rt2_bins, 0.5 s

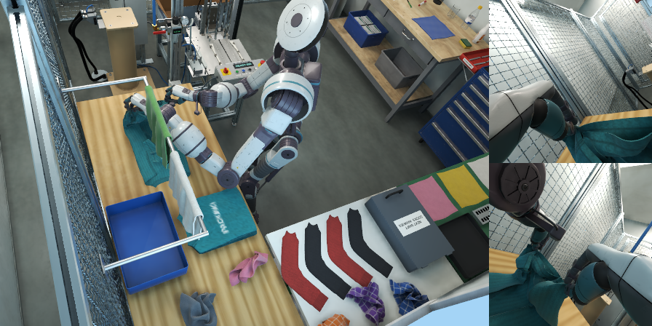R 615 74 189, 54 -10 -84, 82 -15 54, 0, tips 23 52 152, 31 71 155, 6 66 153. L 783 194 189, 55 -14 -82, -79 21 -57, 0, tips 18 -48 154, 30 -63 155, 5 -64 154. Base. Camera 207 1361 1669, -4 -57 -82, -96 -20 19

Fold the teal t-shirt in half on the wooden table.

0 128 128 128 128 128 128 255 128 128 128 128 128 128 128 128 128 128 128 128 128 128 128 255 128 128 128 128 128 128 128 128 128 97 185 128
